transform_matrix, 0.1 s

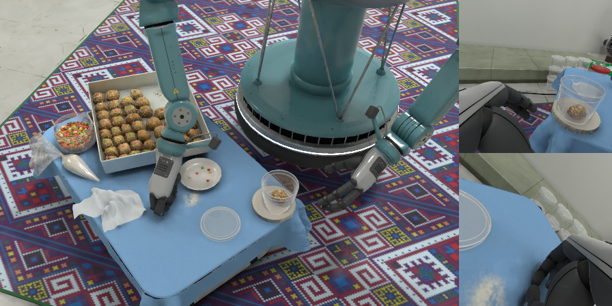R 511 -266 -4, 2 -3 -100, 99 -12 3, 0, tips 18 37 106, 19 53 108, 7 43 69. L 375 75 38, 3 -75 -66, -100 -4 0, 92, tips 15 7 124, 21 -100 125, 4 -100 125. Camera 1102 39 851, -67 -18 -72, -28 96 2
right matrix: 0.125 0.992 0.023 0.511 0.992 -0.124 -0.033 -0.266 -0.030 0.027 -0.999 -0.004; gripper: 0.000; thumb: 0.018 0.037 0.106; index: 0.019 0.053 0.108; middle: 0.007 0.043 0.069
left matrix: 0.024 -0.999 0.026 0.375 -0.659 -0.035 -0.752 0.075 0.752 0.000 -0.659 0.038; gripper: 0.092; thumb: 0.015 0.007 0.124; index: 0.021 -0.100 0.125; middle: 0.004 -0.100 0.125

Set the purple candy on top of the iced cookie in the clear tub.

right matrix: 0.125 0.992 0.022 0.511 0.992 -0.124 -0.033 -0.266 -0.030 0.026 -0.999 -0.005; thumb: 0.018 0.039 0.105; index: 0.019 0.051 0.107
left matrix: 0.024 -0.999 0.026 0.375 -0.659 -0.035 -0.751 0.075 0.752 0.000 -0.659 0.038; thumb: 0.015 0.008 0.124; middle: 0.004 -0.101 0.125
